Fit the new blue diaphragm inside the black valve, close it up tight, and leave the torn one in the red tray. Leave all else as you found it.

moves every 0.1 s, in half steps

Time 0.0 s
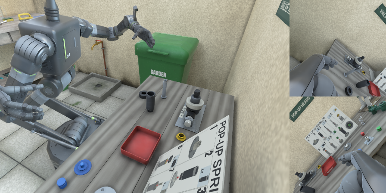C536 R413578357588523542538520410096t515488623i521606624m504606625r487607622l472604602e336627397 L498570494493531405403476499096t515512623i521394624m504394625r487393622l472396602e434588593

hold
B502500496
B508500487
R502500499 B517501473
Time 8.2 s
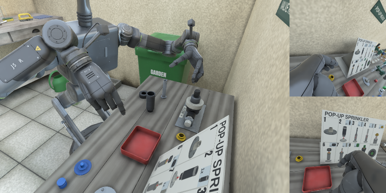C536 R481573345528593524557504418046t515503626i515586626m507543575r490540566l479539560e390564324 L540571398431541440431491572092t515506624i521399626m504399625r488399622l472400604e543589512

R596530511501500489500t500503498i500489500 L520504489490552457500
R581524510499500490500t500508499i500495500 L518504492490554457500
R559518508499500492500t500511500i500495500 L518504492490552457500
R531508505t500512500 L516504491492552456500
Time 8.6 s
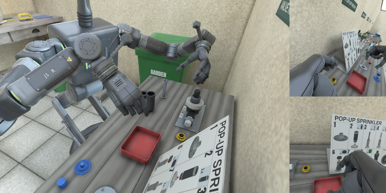C536 R498579347533591524557500418034t515511624i515575626m507543575r490540566l479539560e403568324 L544573396428558463462511592091t515506624i521400625m504399625r488399622l472400604e545590499

Rt500502500i500498500 L516502491492552454500
Rt500509499i501488498m500500498r500501499l500500499 L514502491490554455500
Rt500501500i500499500m500501500r500501500l500499500 L515504493490552457500
R499498503t500504500 L515506493490552457500
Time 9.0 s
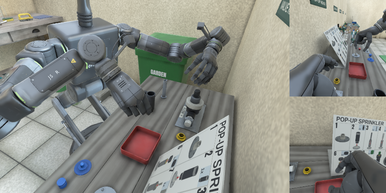C536 R499579347534591524557500418021t515519624i516567625m507543573r490540566l479539559e404569324 L547575395438577484502522597091t515506624i521400625m504399625r488399622l472400604e547584484

L515504493492552456500
Rt500502500 L515504493492552456500
Rl500501500 L513504494490552457500
L513506494490552457500
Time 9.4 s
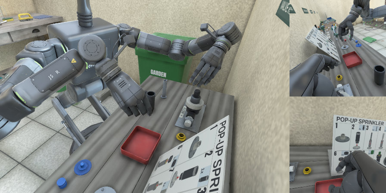C536 R500579347534591524557500418023t515521624i515572626m507544574r490541566l479539560e404569324 L551576394460591498543521588091t515506624i521400625m504399625r488399622l472400604e547575471

L511506494490552457500
L511504496490552457500e493454465
L511506496491550459500e495450478
L510504499493542465500e498460488
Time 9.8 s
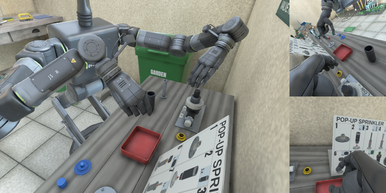C536 R500579347535591524557500418022t515521624i515572626m507544574r490541566l479539560e404569324 L555578393487599502575508566091t515506624i521400625m504399625r488399622l472400604e546566464

L508504499493532473500e499476490
L504502499495518485500
L500498500498506494500
hold
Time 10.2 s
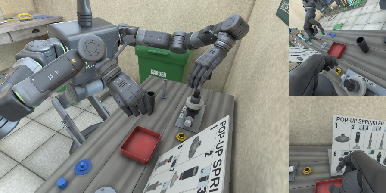C536 R499579347534591524557500418022t515521624i515572626m507544574r490541566l479539560e404569324 L557579393500600500584500554091t515506624i521400625m504399625r488399622l472400604e546563463

hold
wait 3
R496498501
hold
hold
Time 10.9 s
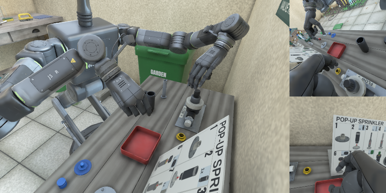C536 R499579347534591524557500418022t515521624i515572626m507544574r490541566l479539560e404569324 L557579393500600500584500554091t515506624i521400625m504399625r488399622l472400604e546563463

hold
L498518501t500496500i500503500m500503500r500503500l500498499
L497542499t500495500i500505500m500505500r500505500l500502501
L497566499t500498500i500501500m500501500l500504502
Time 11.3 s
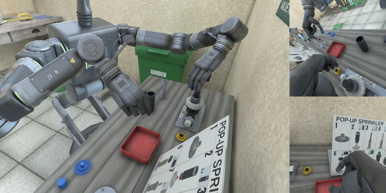C536 R499579347534591524557500418022t515521624i515572626m507544574r490541566l479539560e404569324 L557582393500600500584500554085t515503624i521403626m504402625r488402622l472399604e546565464

L498576501t500489501i500505501m500503500
L498582501t499500500i500501500m500502500
L498582501
L498570501
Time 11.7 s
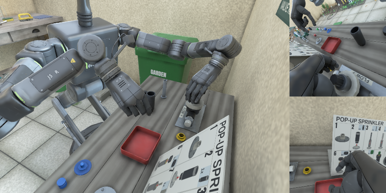C536 R499579347534591524557500418022t515521624i515572626m507544574r490541566l479539560e404569324 L556598392500600500584500554080t515500624i521405626m504404625r488404622l472403606e545575466

L501552502t500502500
L499528503
hold
hold
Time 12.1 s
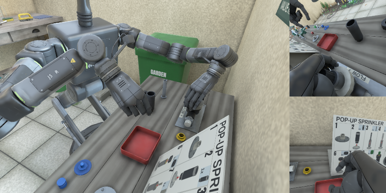C536 R499579347534591524557500418022t515521624i515572626m507544574r490541566l479539560e404569324 L556606393500600500584500554082t515502624i521405626m504405625r488404622l472403606e545579467

hold
Lt500495500i500504500m500505500r500505500
hold
Lt500496500i500504500m500505500r500505500
Lt500496500i500504500m500505500r500505500
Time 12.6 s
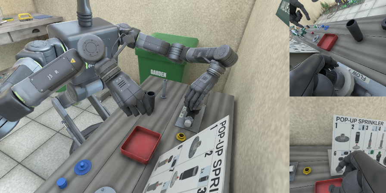C536 R499579347534591524557500418022t515521624i515572626m507544574r490541566l479539560e404569324 L556606393500600500584500554073t515498624i521409626m504409625r488409622l472403606e545579467

Lt500496500i500504500m500505500r500505500
Lt501500500i500499500m500501500r500505500l500501501
Lt501484500i500507500m500504499l501506503
Lt502467497i500516500m500508499l501510503
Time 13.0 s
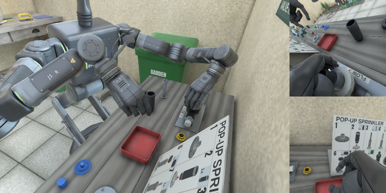C536 R499579347534591524557500418022t515521624i515572626m507544574r490541566l479539560e404569324 L556606393500600500584500554071t515496624i521410625m504411625r488415622l472405607e545579467

Lt503455492i499523499m500512499
Lm500513499
L498498501t503457491i499525498m500515498r500502500l500502500
L497500499500496500500
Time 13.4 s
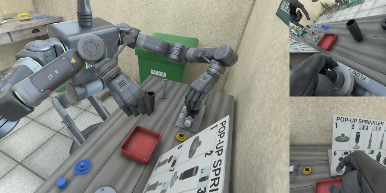C536 R499579347534591524557500418022t515521624i515572626m507544574r490541566l479539560e404569324 L557606393500600500584500554068t515493625i521410626m503410625r488415622l473414609e545579467

L497500499500490500500
L497500499500484500500m501515498
L499500498500478500500e505504523
L499500498500472500500r500506500
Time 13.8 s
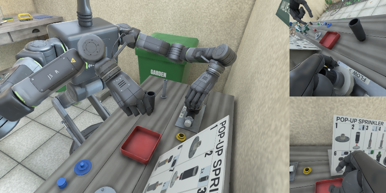C536 R499579347534591524557500418022t515521624i515572626m507544574r490541566l479539560e404569324 L557606393500600500579500561067t512493625i522411626m505410625r488416622l473414609e546579470

L499500498500468500500t508457491
L499500498498464501500
L500500500498460501500r500501500
L500500500500458500500t508456490r500499500
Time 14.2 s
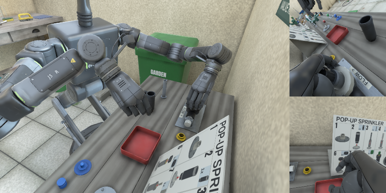C536 R499579347534591524557500418022t515521624i515572626m507544574r490541566l479539560e404569324 L557606393500600500564500577067t513494625i522411626m505411625r487418622l473414609e546582476

L500500500500466500500
L500500500500480500500r500502500
hold
hold
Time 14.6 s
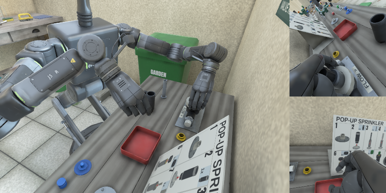C536 R499579347534591524557500418022t515521624i515572626m507544574r490541566l479539560e404569324 L557606393500600500552500586067t517493625i521410626m504411625r487418622l473414609e547583479

Lt503457490i499526497r501499500
L498500501500492500500
L498500501499454498500
L498500501499414498500t502457490r500502500
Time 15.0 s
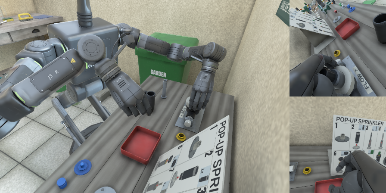C536 R499579347534591524557500418022t515521624i515572626m507544574r490541566l479539560e404569324 L557606393500600501542499591067t517493625i521410625m504411625r488417622l473414609e547583481

L498500501500390500500
L498500501498386501500
L498500501498386501500t501458490r500501500
L498500501500384500500
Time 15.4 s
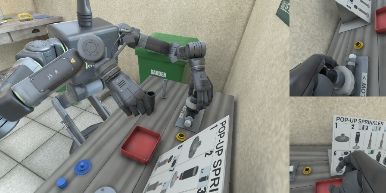C536 R499579347534591524557500418022t515521624i515572626m507544574r490541566l479539560e404569324 L557606393500600500468500595067t517493625i521410625m504411625r487418622l473414609e547585489

L500500500500384500500
L500500500500382500500e492498431
L501500502500380500500
R501498502 L501500502500382500500t501457491r501501499e485488406
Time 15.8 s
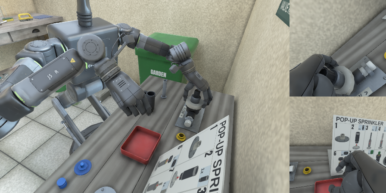C536 R499579347534591524557500418022t515521624i515572626m507544574r490541566l479539560e404569324 L556605392500600499410500543067t516493624i521411625m504411625r487418622l473414609e546585477

L500500500502392499500e492454416
L498500501503404501500e503400436
L499502503503408501500r500503500e502364442
L499502504503400501500e485360435
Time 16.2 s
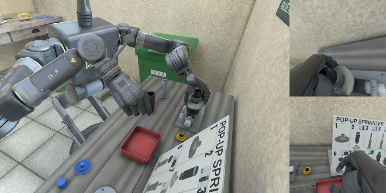C536 R499579347534591524557500418022t515521624i515572626m507544574r490541566l479539560e404569324 L556605392500600500403500476067t514493624i522410625m504410625r488417621l473414609e545569463

L502500506500400500500e472388433
L500500506500434500500
L500500506500474500500e491478484
Lr501501500
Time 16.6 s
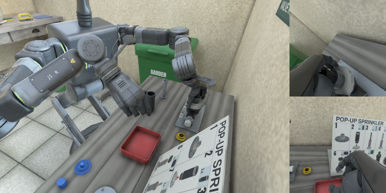C536 R499579347534591524557500418022t515521624i515572626m507544574r490541566l479539560e404569324 L557605392500600500424500435067t515494625i522411625m504411625r488418621l473414609e541554454

L499500504500500500500
hold
Lt502461493i498523498m500513498r500501500
L499500504500502500500t500482499i499510500m500506500
L499500504500506500500t500501500i500499500m500499500r500499500e502492506
